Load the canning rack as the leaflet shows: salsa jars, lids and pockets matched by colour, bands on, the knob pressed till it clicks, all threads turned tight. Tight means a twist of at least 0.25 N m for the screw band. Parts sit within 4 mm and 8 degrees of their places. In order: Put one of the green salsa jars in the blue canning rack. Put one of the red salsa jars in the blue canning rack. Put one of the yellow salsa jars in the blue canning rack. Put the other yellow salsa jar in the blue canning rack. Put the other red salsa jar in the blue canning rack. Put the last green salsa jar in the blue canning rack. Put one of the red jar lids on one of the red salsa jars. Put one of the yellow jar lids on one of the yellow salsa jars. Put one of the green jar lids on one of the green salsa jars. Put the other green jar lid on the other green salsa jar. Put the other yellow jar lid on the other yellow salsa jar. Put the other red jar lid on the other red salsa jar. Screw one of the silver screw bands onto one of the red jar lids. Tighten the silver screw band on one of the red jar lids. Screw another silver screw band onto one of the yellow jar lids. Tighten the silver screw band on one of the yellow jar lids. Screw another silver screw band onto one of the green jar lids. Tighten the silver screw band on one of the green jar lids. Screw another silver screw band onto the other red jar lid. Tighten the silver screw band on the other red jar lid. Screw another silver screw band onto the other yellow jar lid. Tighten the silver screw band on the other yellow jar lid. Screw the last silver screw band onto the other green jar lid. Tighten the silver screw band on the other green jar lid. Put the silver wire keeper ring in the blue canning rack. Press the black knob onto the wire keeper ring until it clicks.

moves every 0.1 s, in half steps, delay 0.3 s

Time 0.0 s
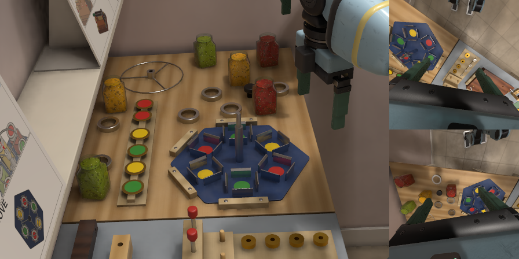C534 R548641552500600500533499406110e590599615 L543639460500600500533500406110e582599395

hold
B499501505
B497502517
B495504533
B493506547
B491507558
B490508564
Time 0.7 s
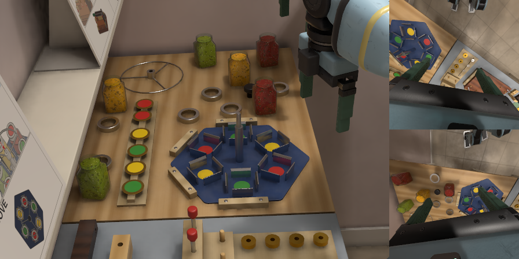C534 R546641549500600500536499407110e588599613 L545639456500600500536500407110e584599394

B489509567
B489508564
B491507558
B493506546
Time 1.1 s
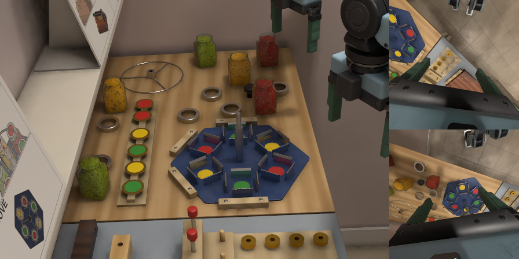C534 R542641527501600500553500415110e573599600 L557639436500600500553500415110e606599383

B495504532
B497502517
hold
hold
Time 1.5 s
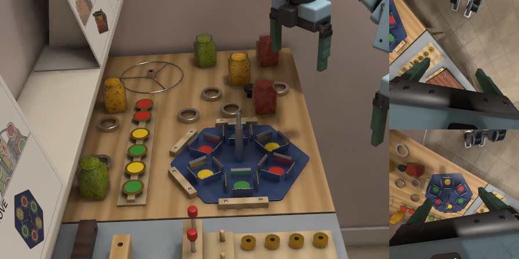C534 R542641508501600500566500425110e559599583 L572639421499600500566500425110e630599375

hold
hold
hold
hold
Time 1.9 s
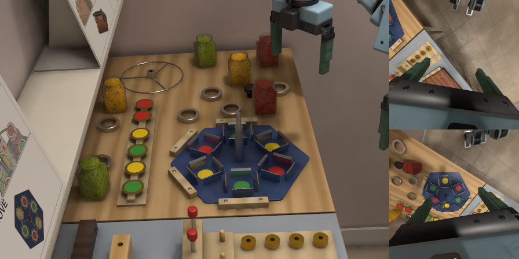C534 R542641506501600500567500426110e557599580 L573639419500600500567500426110e634599375

hold
R489494497499502503466
R474488493498506504500
R446494484494516509500
R417506476490522514500
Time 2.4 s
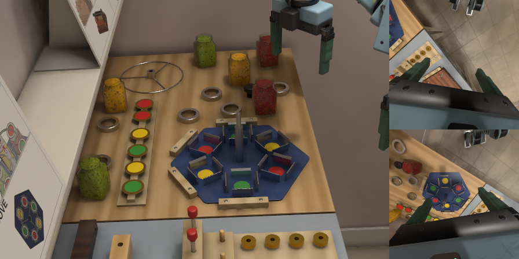C534 R541641506500600500567500426110e557599581 L573639419500600500567500426110e634599375

R401518474489526516500
R399524474489526516500
R399526474490526518500
R400528472491526520500
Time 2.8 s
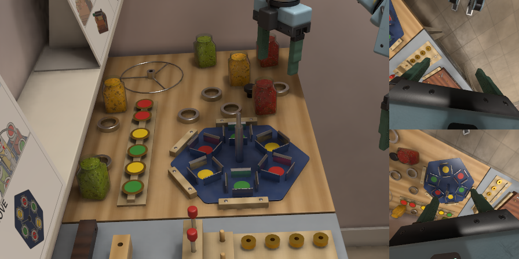C534 R527641502492600495557500418076e556597578 L573639419500600500567500426110e634599375

R400530472491526520500
R400532472493526519500
R400534472493526519500
R402536471494524520500
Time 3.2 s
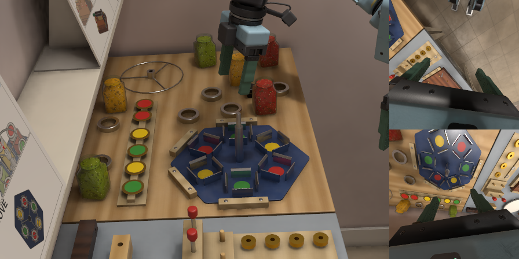C534 R505647497478597491539500408076e551594572 L573639419500600500567500426110e634599375

R402536471494524520500
R403536473496524519500
R403538473497524518500
R405538472497524518500
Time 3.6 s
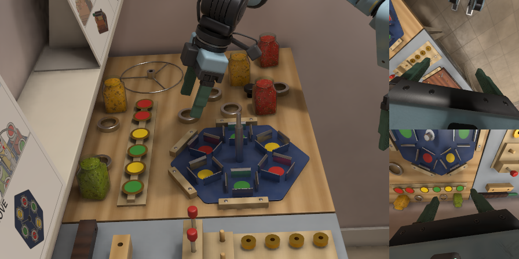C534 R483655491464593493520501402076e545591561 L573639419500600500567500426110e634599375

R408540473497522518500
R409542474499522517500
R414544476499520517500e465542428
R426542480500516514500e469550442
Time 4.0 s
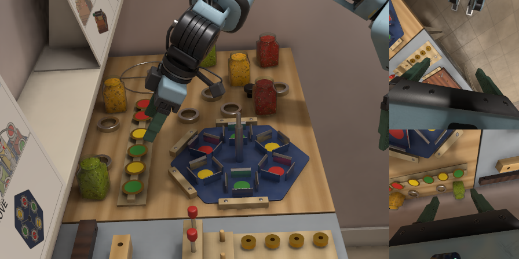C534 R462663486451587500502500400076e537591545 L573639419500600500567500426110e634599375

R446534489501510509500e477544463
R468520494500504504500e483536484
R487510498
hold
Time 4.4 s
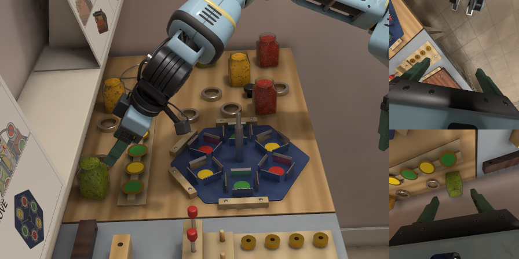C534 R445672482443582508488500401076e529599529 L573639419500600500567500426110e634599375

R500498500498500501500
R500500500
R498502501
R492510503500504500500
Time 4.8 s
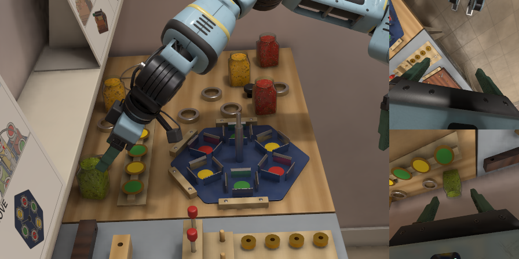C534 R442674482442581508487500401076e527604527 L573639419500600500567500426110e634599375

R484520505500506500500
R471538506500508500500
R460552508500510500500
R462552507
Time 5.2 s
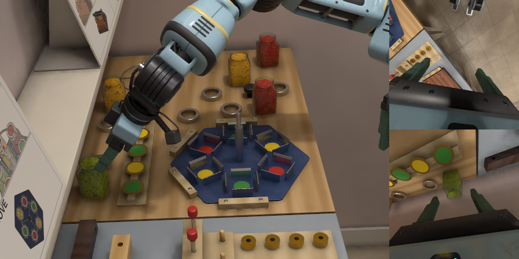C534 R441676482442581509485500401076e526605526 L573639419500600500567500426110e634599375

R471540506
R483524503
R491512501500500500470
hold
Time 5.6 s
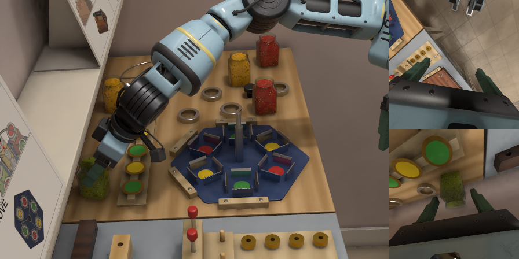C534 R433686484443581512480500402076e524614520 L573639419500600500567500426110e634599375

hold
hold
hold
R500490500
